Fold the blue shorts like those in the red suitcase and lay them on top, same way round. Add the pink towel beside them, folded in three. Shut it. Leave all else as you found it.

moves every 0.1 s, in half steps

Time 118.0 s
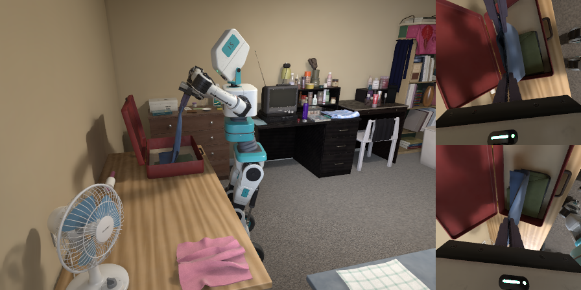C519 R434597708463583458590543507005e462585796 L438593675456589511590544507005e479542594

hold
hold
R502498501 L502500501
hold
L502498501
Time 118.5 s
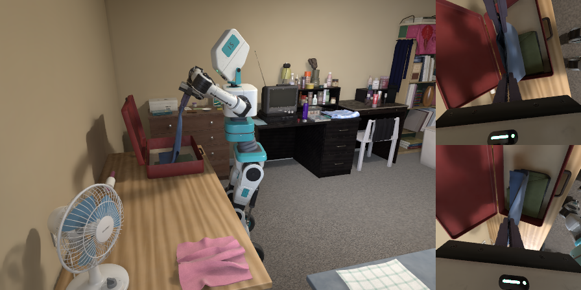C519 R434597708463583458590543507005e462585796 L439594675456589511590544507005e479542594

hold
hold
hold
hold
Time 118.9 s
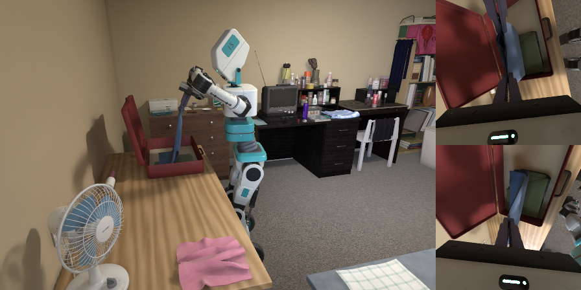C519 R434597708463583458590544507005e462585797 L439593675456589511590544507005e479542594

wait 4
R504500499 L504500499501500498500
R509502498501500498500 L509502498501500496500
R511502497502498494500 L513504498502498494500
R516504496502498494500 L516506496502498494500
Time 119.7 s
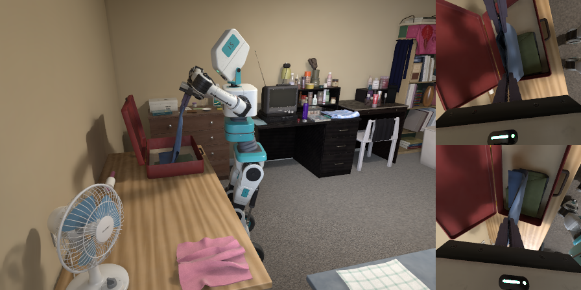C519 R436597708465584459591542507005e462585796 L440594675458590511591542508005e479542594

R518504495502498492500 L521506493502498492500
R523506494503498490500e497484495 L525506493503498490500
R524506495503498490500e500480500 L525508493503498490500
R524506495502498492500e501484504 L524510495503498490500
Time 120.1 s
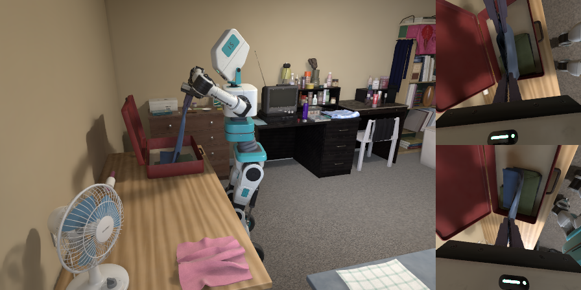C519 R441599706470587460593536509005e461583795 L445596674463592513593536510005e480543591

R523506494502498492500 L524508495503498490500
R523506494503496490500 L524508495503498490500
R524506495503496490500 L524508495503498490500
R522506496503498490500 L524508495503498490500
